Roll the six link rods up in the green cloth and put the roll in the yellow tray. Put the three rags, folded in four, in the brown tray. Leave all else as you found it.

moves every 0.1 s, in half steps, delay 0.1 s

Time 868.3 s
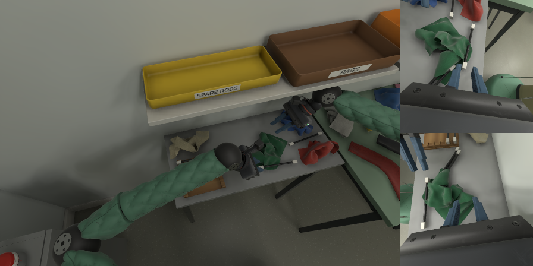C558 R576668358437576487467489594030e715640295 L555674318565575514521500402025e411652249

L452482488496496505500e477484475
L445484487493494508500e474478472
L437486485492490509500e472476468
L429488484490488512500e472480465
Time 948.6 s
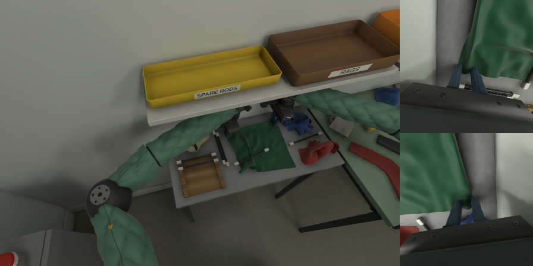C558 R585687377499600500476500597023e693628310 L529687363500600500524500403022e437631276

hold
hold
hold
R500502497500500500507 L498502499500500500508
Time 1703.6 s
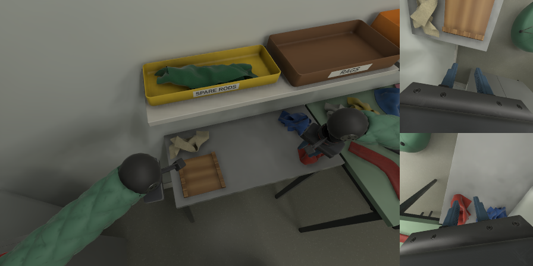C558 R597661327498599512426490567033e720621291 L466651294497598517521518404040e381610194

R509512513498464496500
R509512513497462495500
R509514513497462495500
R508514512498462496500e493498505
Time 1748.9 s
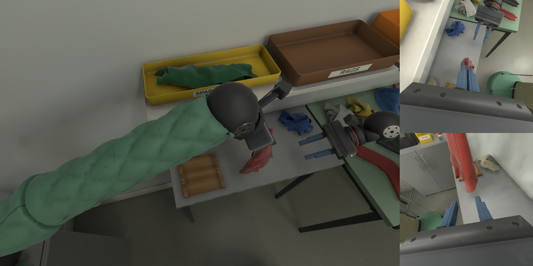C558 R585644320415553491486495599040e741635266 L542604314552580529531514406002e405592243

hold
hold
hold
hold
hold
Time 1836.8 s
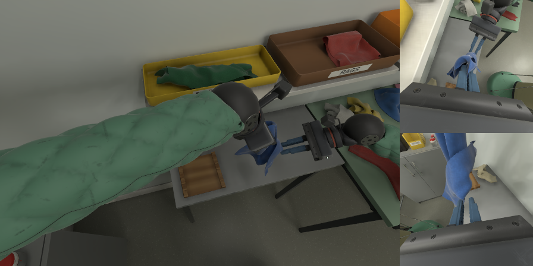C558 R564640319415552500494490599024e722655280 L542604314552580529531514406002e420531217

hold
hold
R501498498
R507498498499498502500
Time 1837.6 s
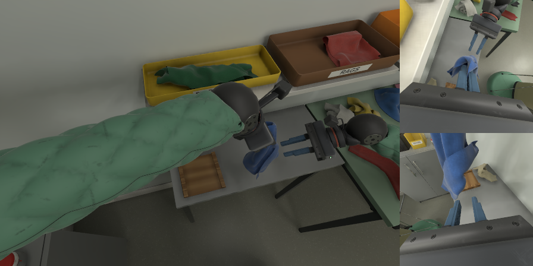C558 R568640319414551498493491599026e725655277 L542604314552580529531514406002e420531218

R552510500497498503500
R552510500496498505500
R545508500498498506500
R537508497499498504500
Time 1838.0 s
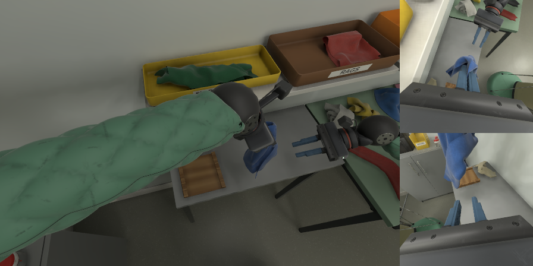C558 R580643319412548496492492599026e736652265 L542604314552580529531514406002e420531217

R525504498
R511500499
hold
hold
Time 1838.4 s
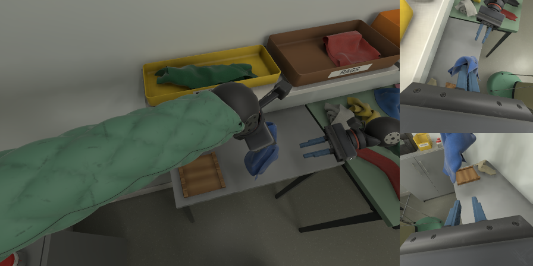C558 R584644320412547496491493599026e739651262 L542604314552580529531514406002e420531217

R500498497
hold
Le490524521
Le478546529
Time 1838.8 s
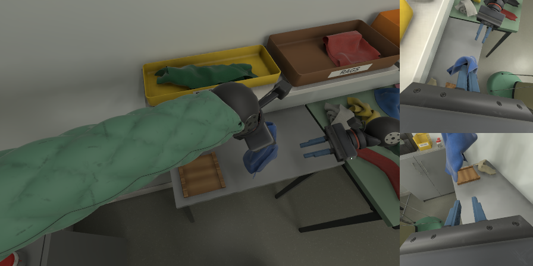C558 R585645320412547496491493599026e739651262 L542604314552580529531514406002e420531217

Le474558533
Le474560533
L500496497e476560534
Le478560534
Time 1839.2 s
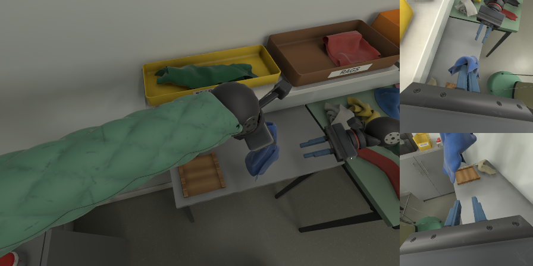C558 R585645320412547496491493599026e739651262 L542604314552581529531514406002e413543223

Le478564534
Le481566534
Le484564534
Le485564532
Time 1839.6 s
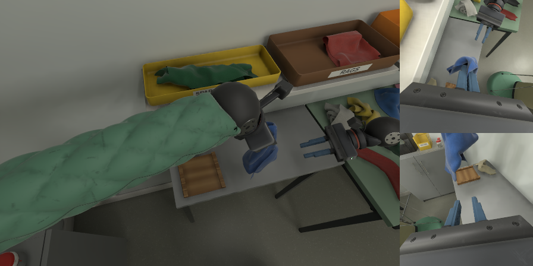C558 R585645320412547496491493599026e739651262 L542604314551581529531515406002e409555228

Le488564532
Le491564532
Le491566532
Le494564532
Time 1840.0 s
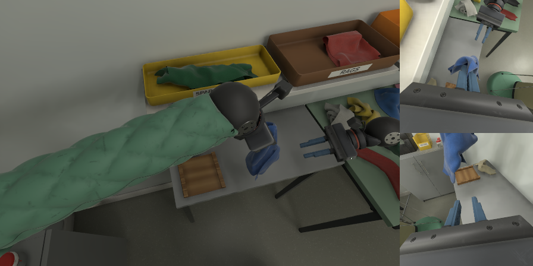C558 R585645320412547496491493599026e739651262 L542604314552581529531514406002e406564231

Le495568533
Le497566531
Le499566531
Le502566531
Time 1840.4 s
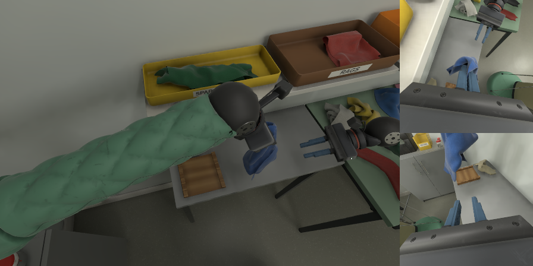C558 R585644320412547496491493599026e739651262 L542604314552580529531514406002e405579238

Le505566531
Le507570532
Le509568532
Le512568532
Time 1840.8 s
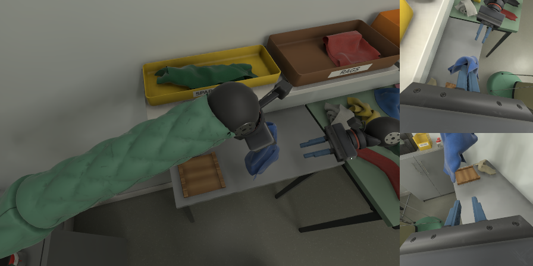C558 R585644320412547496491493599026e739651262 L542604314552580529531514406002e405592243

Le512566529
hold
hold
hold
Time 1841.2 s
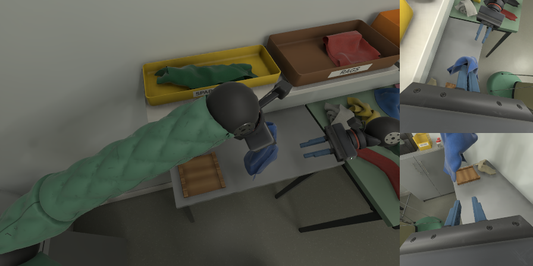C558 R585645320412547496491493599026e739651262 L542604314552580529531514406002e406600246

hold
hold
hold
hold
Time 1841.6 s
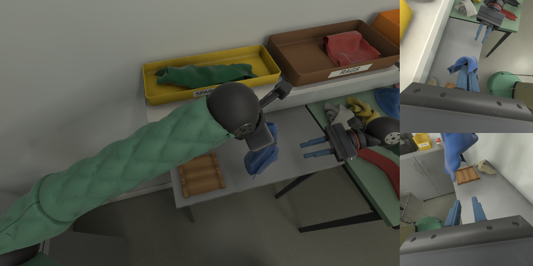C558 R585644319412547496491493599026e739651262 L542604314552580529531515406002e406600246

hold
R490488499500498500509
R480478501499498502519
R470472504497498500500
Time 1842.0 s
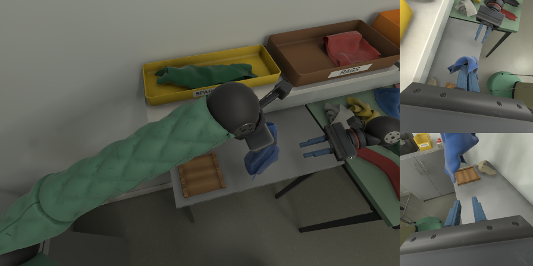C558 R583643320412547495490493599033e737652264 L542604314552580529531515406002e406600246

R465468504498498499523
R464464505498496499500
R462464504498496499510
R464464505
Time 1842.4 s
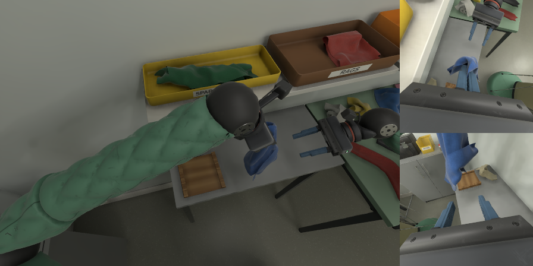C558 R577637321412547492488495599065e732653271 L542604314552580529531514406002e406600246

R468468504500498500509
R473472503e468500533
R480478501500498500500
R489486498
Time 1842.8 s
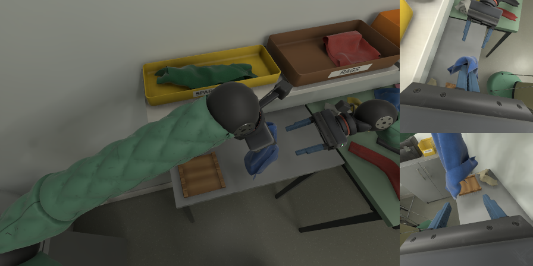C558 R571632323412547491487495599075e725653278 L542604314552580529531514406002e406600246

R494494498
hold
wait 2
R500498497500500500497 L497498497500502500500
L498498496503508503500
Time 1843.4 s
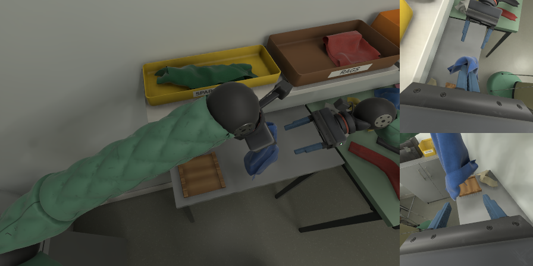C558 R570631323412547490486495599075e724653280 L542604314552580529531514406002e406600246

R498500496500498500500 L500496494505514504500
R498502496 L501496493505518507500
R498504496498498499496 L500498494506522508500
R500504494500496497500 L501498493506526511500
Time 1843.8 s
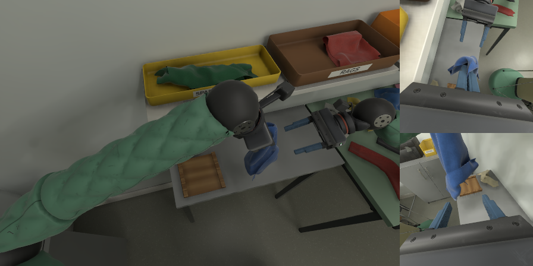C558 R570631322412547489485495599072e724653280 L542604313552581527522517404002e407600247

R500504494 L501498493506526511500
R500504494500496500500 L501496493506528511500
R500504494500496500495 L499496492508530509500
R500506494 L499496492509532511500
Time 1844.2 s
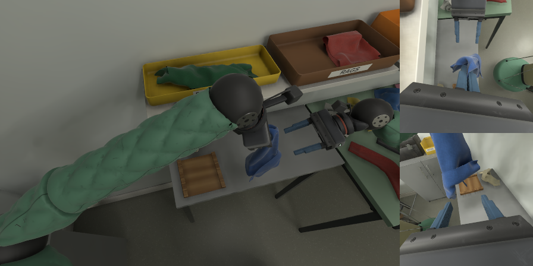C558 R570633322413548487483496598063e723654280 L543604313550584520500523403002e409601250

R498506493501496498497 L499498492509534513500
R498506493500496497500 L499498492509534513500
R500506494498496499500 L501496493508536512500
R500506494500496500500 L499496492508536512500e514502517
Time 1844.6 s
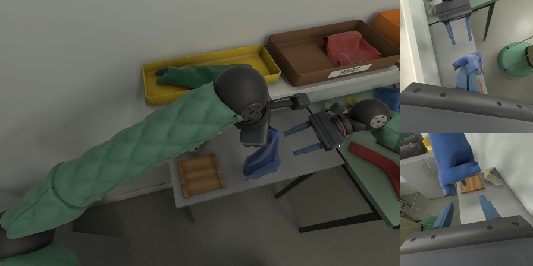C558 R570635321414549485480496598060e723655280 L543604311547587515477528407002e411601252

R500506494501496498495 L499498492508534512500
R500506494500496497500 L499498492509534513500
R500506494498496499500 L498498493508532512500
R500506494500496500500 L500496494508532512500
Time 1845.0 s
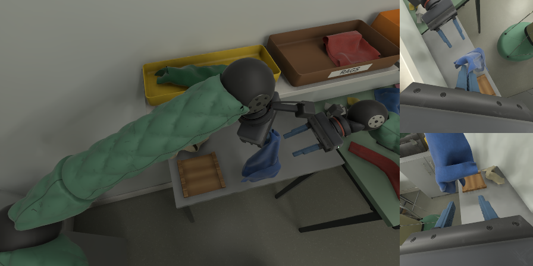C558 R570636320415549482478496597055e723655280 L543605310542590509453530417002e414600255

R498504493501496498495 L500496494508530509500
R498504493 L498496493508526509500e514494512
R498504496 L497498495508526509500
R500502494500498500500 L498496493506522508500
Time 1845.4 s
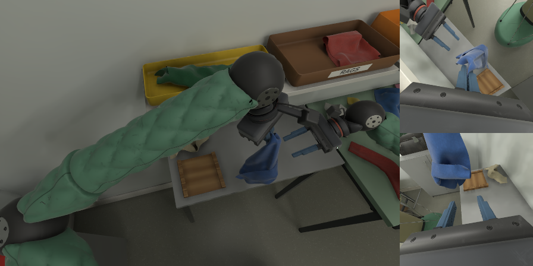C558 R570639320416550480475496597050e722656279 L543604310535593505432529433002e417598258

R500500494500496500495 L500498494505520507500
R498502496 L498498496505516507500
L498498496503514505500
hold
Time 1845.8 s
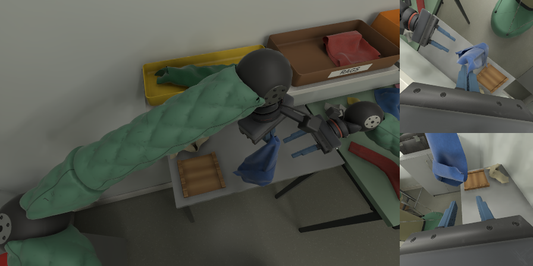C558 R571639319416550478473497596045e722657279 L543604309531595504422528444002e419598260

hold
hold
hold
hold
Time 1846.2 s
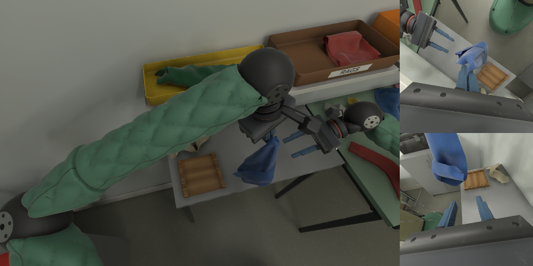C558 R571639319416550478473496596045e722657279 L543604309531595504421527445002e419598260

hold
hold
hold
hold
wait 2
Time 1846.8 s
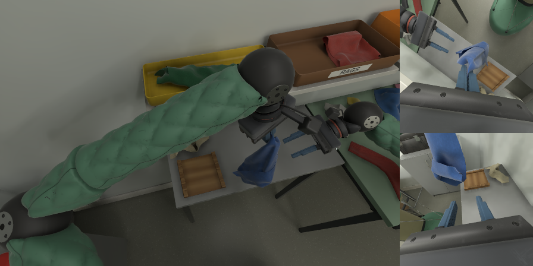C558 R571639319416550478473497596045e722657279 L543604309531595504421527445002e419598260

hold
hold
hold
hold
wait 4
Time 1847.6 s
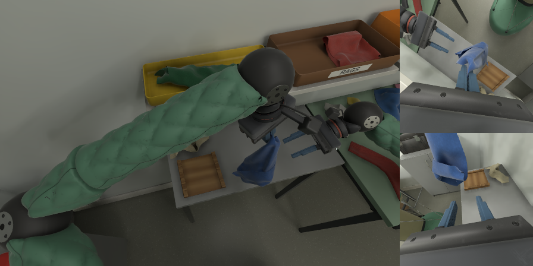C558 R571639319416550479473496596045e722657279 L543604309531595504421527445002e419598260

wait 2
R497498497 L498498499500492500500
R495498496498502499497 L499498502498484499500
R493498496 L497496503497478497500
R491498498501502498500 L497496503496472499500
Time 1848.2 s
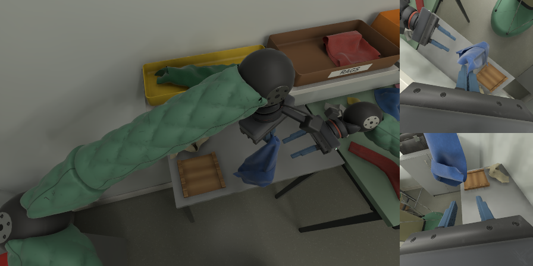C558 R570640319416550479474497597045e722657280 L543605310531595505425527439002e419597260

R491500498 L497496503494468498500
R490500496500504500500 L499498504494466498500e497494497
R490500496 L498498506494464498500
R490498496500504500497 L496496505494464498500
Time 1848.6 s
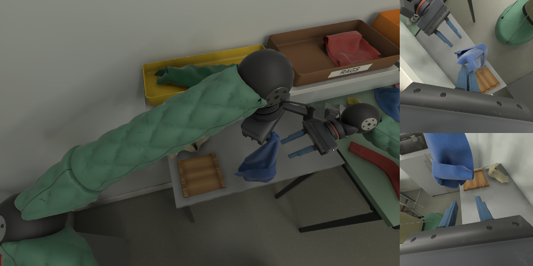C558 R568640319416550481476497597042e721657280 L543604311531595509445525420002e418595258

R491500498500504500500 L496498505494464498500
R490498496500504500500 L496498505494466498500
R493498496 L497496503494470498500
R493498496500504500497 L497496503497472497500e501492498
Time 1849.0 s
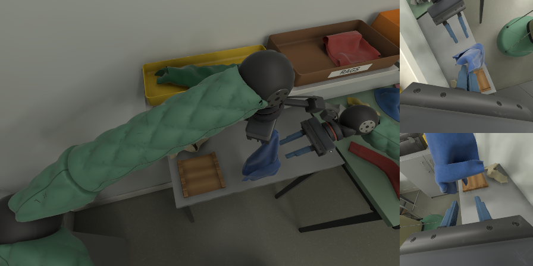C558 R566640319415550482478497598039e721657281 L542604313530595512466522409002e418593258

R493498496 L497496503498476499500
L497496500498482499500
R497498497
L498498499498496499500
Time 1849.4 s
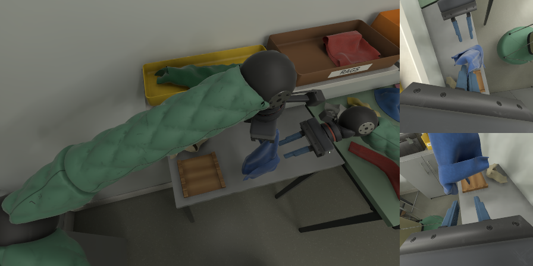C558 R566641318415550484480497598036e720657281 L542604313529595514478521405002e417591257

L498498499
hold
hold
hold
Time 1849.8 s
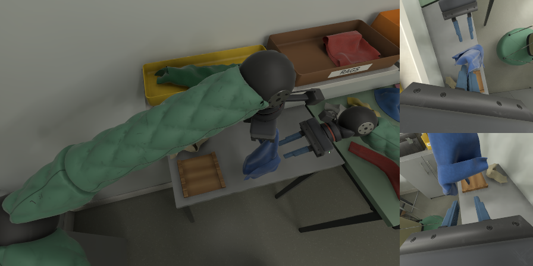C558 R566641319415550484480497598036e720657281 L542604314529595514479521405002e417591257

hold
hold
hold
hold
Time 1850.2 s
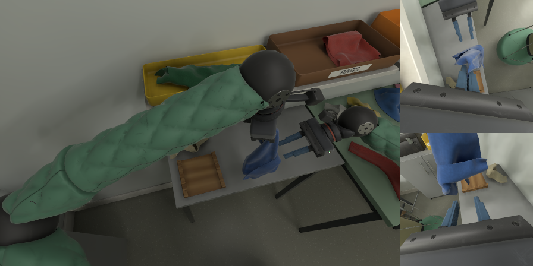C558 R566641319415550484480497598036e720657281 L542604314529595514478521405002e417591257

hold
hold
hold
hold
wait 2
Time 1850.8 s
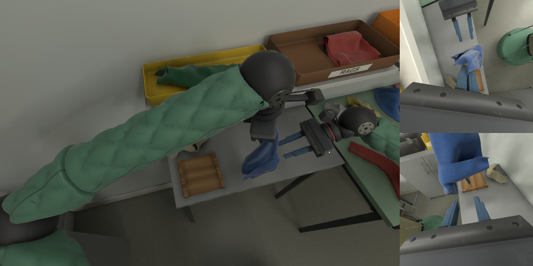C558 R566641319415550484480497598036e720657281 L542604314529595514478521405002e417591257

hold
hold
hold
hold
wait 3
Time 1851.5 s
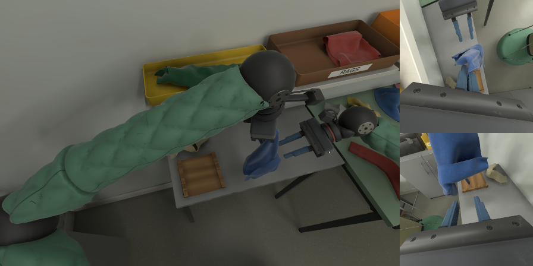C558 R566641319415550484480497598036e720657281 L542604314529595514478521405002e417591257

hold
hold
hold
R490500499
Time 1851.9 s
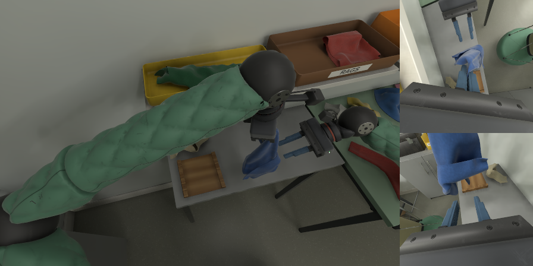C558 R566641319415550484480497598036e720657281 L542604314529595514478521405002e417591257

R482502500502500501500
R473504501500500503500
R470504504500500503497
R470504504500500503500
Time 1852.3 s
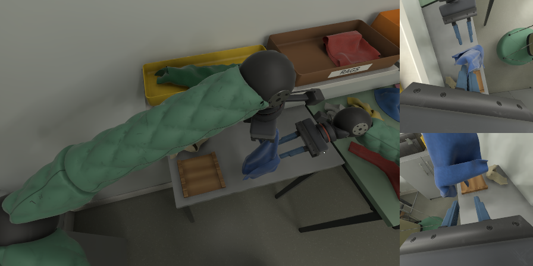C558 R562642319414549484479497598036e718659282 L542604314529595514478521405002e417591257

R470504504500500503496e476512516
R475504502
R480502501499502502500
R489500498
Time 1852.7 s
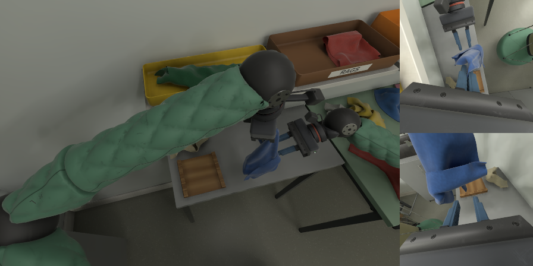C558 R557643320414548483480497598032e714661285 L542604314529595514478521405002e417591257

hold
hold
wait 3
Re503482505
Re511460509
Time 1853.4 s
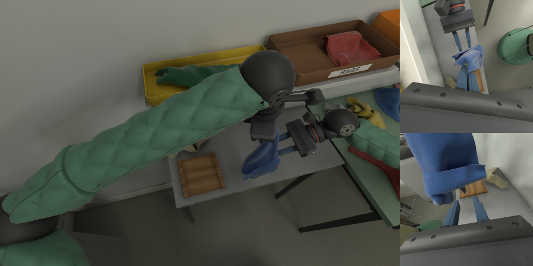C558 R556644320413547484480497598032e713660286 L542604314529595514478521405002e417591257

Re516450509
Re513452509
Re512454508
Re509456508
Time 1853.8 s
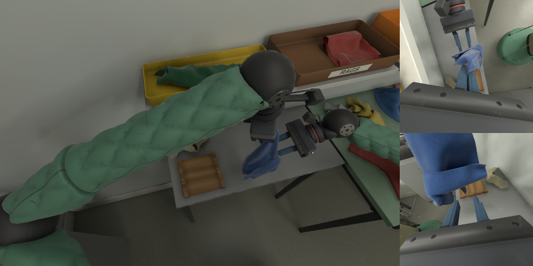C558 R556644320413547484480497598032e718649287 L542604314529595514478521405002e417591257

Re506456508
Re505466507
hold
hold
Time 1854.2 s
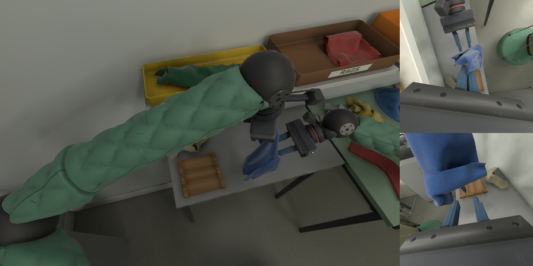C558 R556644320413547484480497598032e720641288 L542604314529595514478521405002e417591257

hold
hold
hold
R493498496500500503500
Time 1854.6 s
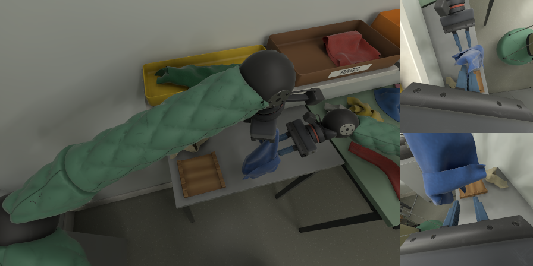C558 R556644320413547484480497598032e720641288 L542604314529595514478521405002e417591257

R487500494499500507500
R482500493498500511500
R481500491497500513500
R480500493496500510500
